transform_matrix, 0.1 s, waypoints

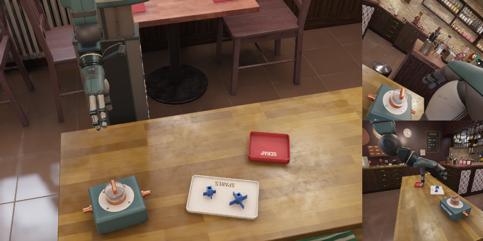R 581 46 1040, 29 12 -95, 95 -9 28, 96, tips 15 -12 123, 21 106 124, 4 106 125. Camera 1498 205 1813, -75 4 -66, 9 100 -4
matrix: 0.053 0.954 0.294 0.581 0.989 -0.091 0.118 0.046 0.140 0.285 -0.948 1.040; gripper: 0.096; thumb: 0.015 -0.012 0.123; index: 0.021 0.106 0.124; middle: 0.004 0.106 0.125

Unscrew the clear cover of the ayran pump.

matrix: 0.055 0.957 0.286 0.581 0.988 -0.093 0.121 0.047 0.142 0.276 -0.950 1.001
